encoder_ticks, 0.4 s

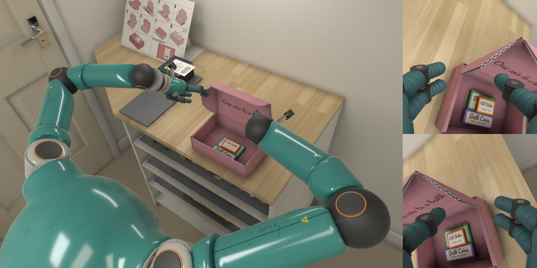R joints 139 77 -105 123 -113 51 21, 581 -137 183, 65 22 -72, -21 -86 -46, 57, tips 0 -38 145, 12 36 146, -12 37 147. L joints 96 74 -51 123 -118 75 8, 578 152 185, 67 -20 -72, 22 -86 45, 57, tips 0 38 146, 12 -36 147, -12 -36 147. Torso joints 383. Base. Camera -26 -443 913, 48 47 -74, 62 -78 -10
3632,2927,853,3443,759,2625,2283,57,0,-38,145,12,36,146,-12,37,147,3144,2888,1471,3452,706,2906,2141,57,0,38,146,12,-36,147,-12,-36,147,383,0,0,2048

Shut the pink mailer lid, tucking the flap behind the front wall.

3612,2901,898,3181,1193,2639,1910,57,0,-38,145,12,37,146,-12,36,147,3190,2853,1503,3191,971,2926,1938,57,0,38,146,12,-36,147,-12,-37,146,383,0,0,2048
